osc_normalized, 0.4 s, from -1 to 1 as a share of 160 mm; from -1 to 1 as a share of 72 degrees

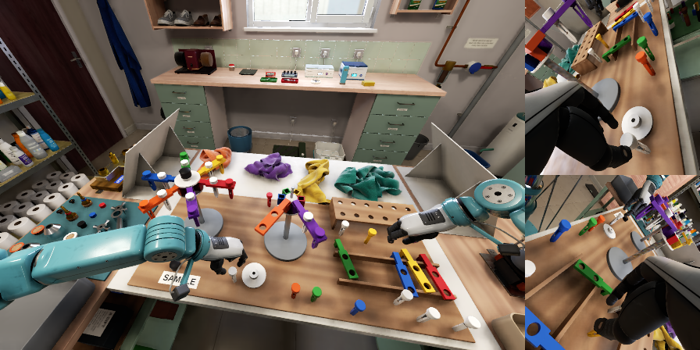R 467 -322 146, 15 1 -99, -6 100 0, 12, tips 15 27 124, 15 66 125, 6 43 74. L 350 126 106, 0 0 -100, -57 82 0, 18, tips 14 -24 124, 15 -70 125, 7 -44 74. Base. Head 8 41. Camera 133 12 631, 75 10 -65, 14 -99 0

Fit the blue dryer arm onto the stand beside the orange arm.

[0.049, -0.229, -0.388, 0.000, -0.032, -0.041, 0.74, 0.000, 0.000, 0.000, 0.000, 0.000, 0.000, 0.000, 0.000, 0.000, 0.000, 0.000, 0.000, 0.000, 0.000, 0.000, 0.63, 0.000, 0.000, 0.000, 0.000, 0.000, 0.000, 0.000, 0.000, 0.000, 0.000, 0.000, 0.000, 0.000, 0.000]
